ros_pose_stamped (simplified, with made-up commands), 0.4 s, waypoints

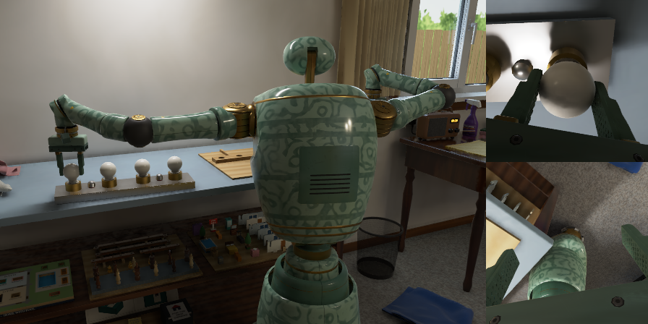R 459 -369 171, 0 1 -100, -33 -94 -1, 110. L 173 783 92, 0 0 -100, 3 100 0, 51. Base. Camera -1224 400 522, 95 -13 -28, -13 -99 1
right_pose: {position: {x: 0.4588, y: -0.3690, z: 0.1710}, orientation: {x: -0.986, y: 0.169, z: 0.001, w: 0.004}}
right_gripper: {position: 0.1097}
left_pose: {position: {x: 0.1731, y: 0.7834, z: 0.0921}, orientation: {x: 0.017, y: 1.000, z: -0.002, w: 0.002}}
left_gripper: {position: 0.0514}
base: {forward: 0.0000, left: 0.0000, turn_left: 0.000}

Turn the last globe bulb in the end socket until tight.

right_pose: {position: {x: 0.4591, y: -0.3690, z: 0.1708}, orientation: {x: -0.986, y: 0.169, z: 0.002, w: 0.003}}
right_gripper: {position: 0.1100}
left_pose: {position: {x: 0.1729, y: 0.7830, z: 0.0907}, orientation: {x: 0.452, y: 0.892, z: -0.001, w: 0.003}}
left_gripper: {position: 0.0418}
